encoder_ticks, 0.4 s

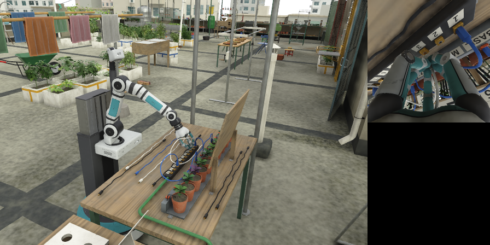R joints -13 7 117 -14 23 24, 630 106 72, 56 3 -83, 83 0 56, 6, tips 0 -7 138, 10 -5 145, 10 9 142, -10 9 143, -9 -3 144. Torso joints 480. Base. Camera 1269 -1428 983, -38 83 -40, 91 42 3
1903,2128,3377,1889,2307,2317,6,0,-7,138,10,-5,145,10,9,142,-10,9,143,-9,-3,144,480,0,0,2048

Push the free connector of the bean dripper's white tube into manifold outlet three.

1904,2140,3377,1884,2295,2321,29,0,14,120,-31,10,95,-16,-21,102,16,-22,99,32,11,95,480,0,0,2048
